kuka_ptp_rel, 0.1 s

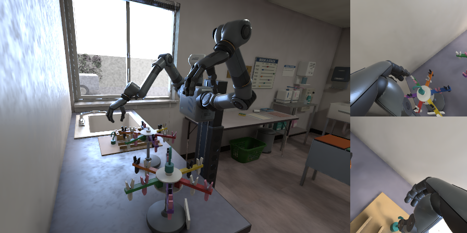R joints 145 19 -146 99 115 -18 78, 638 17 190, 0 0 -100, 99 11 0, 39, tips 17 20 123, 26 73 124, 6 76 124, -15 76 121. L joints 28 101 19 74 94 -101 -5, 439 607 460, 0 0 -100, -100 0 0, 96, tips 17 13 122, 29 -106 123, 6 -107 125, -18 -107 121. Torso joints 651. Base. Camera 781 1092 535, -44 -85 -28, -90 44 6

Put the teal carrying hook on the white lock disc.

R: PTP_REL {A1 -2.31, A2 0.13, A3 0.32, A4 -1.02, A5 -3.02, A6 -3.58, A7 5.71}
R: GRIP(40.1)
R: SET_thumb({thumb_x 0.0, thumb_y -1.9, thumb_z 0.2})
R: SET_index({index_x -0.1, index_y 1.9, index_z 0.3})
L: PTP_REL {A1 -0.34, A2 -0.29, A3 0.58, A4 -0.10, A5 -0.31, A6 -0.17, A7 -0.17}
